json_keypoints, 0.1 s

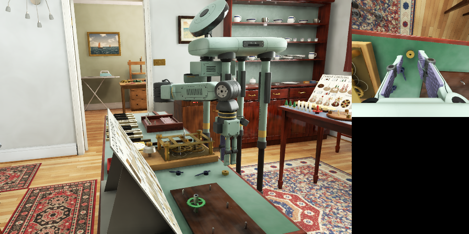R 307 593 67, 0 0 -100, -10 100 0, 37. Base. Camera 694 1397 415, -24 -95 -22, -97 25 -2
{"arm": {"points": [307.1, 592.4, 187.0, 309.7, 564.5, 66.9, 304.1, 620.9, 67.0]}, "base": [0.0, 0.0, 0.000]}

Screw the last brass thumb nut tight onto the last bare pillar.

{"arm": {"points": [308.5, 591.8, 181.0, 311.0, 564.4, 60.7, 305.7, 620.9, 61.2]}, "base": [-0.1, 0.2, 0.000]}
